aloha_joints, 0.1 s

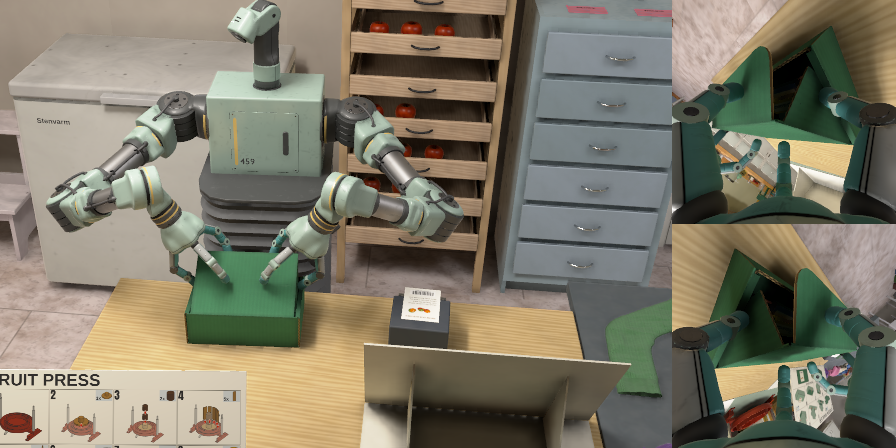R joints 71 33 -52 103 -119 112 116, 477 -70 919, -6 54 -84, -6 84 54, 94, tips 0 -51 146, 51 28 147, -48 28 146. L joints 72 34 -54 103 -117 110 115, 476 72 918, -7 -53 -84, 7 84 -54, 94, tips 0 51 146, 51 -27 146, -48 -28 147. Torso joints 248. Base. Camera 1977 224 1938, -86 -2 -51, -4 100 2
[1.259, 0.597, -0.938, 1.799, -2.048, 1.926, 2.015, 0.66, 0.000, 0.051, 0.146, 0.051, -0.027, 0.146, -0.048, -0.028, 0.147, 1.240, 0.581, -0.906, 1.802, -2.086, 1.956, 2.018, 0.66, 0.000, -0.051, 0.146, 0.051, 0.028, 0.147, -0.048, 0.028, 0.146, 0.248, 0.000, 0.000, 0.000]

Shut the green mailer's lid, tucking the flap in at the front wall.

[1.331, 0.552, -1.035, 1.878, -2.249, 1.976, 2.295, 0.68, 0.000, 0.058, 0.147, 0.049, -0.027, 0.147, -0.049, -0.028, 0.147, 1.306, 0.531, -0.995, 1.874, -2.299, 2.028, 2.279, 0.67, 0.000, -0.057, 0.146, 0.047, 0.027, 0.147, -0.048, 0.027, 0.146, 0.246, 0.000, 0.000, 0.000]
